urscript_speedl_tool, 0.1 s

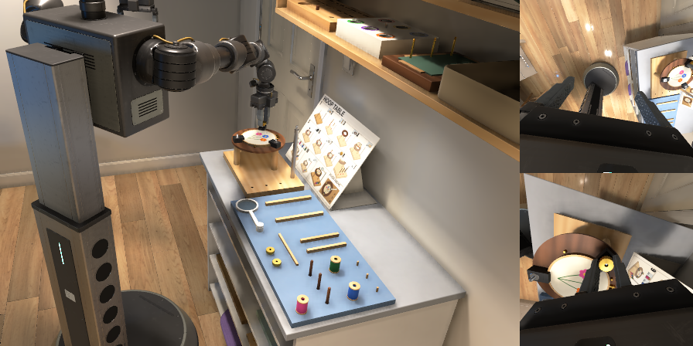R 49 769 1739, 0 100 0, 68 0 74, 24. L -412 431 1725, 0 100 0, 99 0 -13, 110. Base. Camera 930, 2 50 87, 100 -5 0

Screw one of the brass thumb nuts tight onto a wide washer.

speedl(in_tool([0.000, 0.000, 0.000, 0.00, 0.00, 2.04]), a=5) # right
rq_move(255) # right
speedl(in_tool([0.000, 0.000, 0.000, 0.00, 0.00, 0.00]), a=5) # left
rq_move(0) # left
set_base([0.000, 0.000, 0.00])
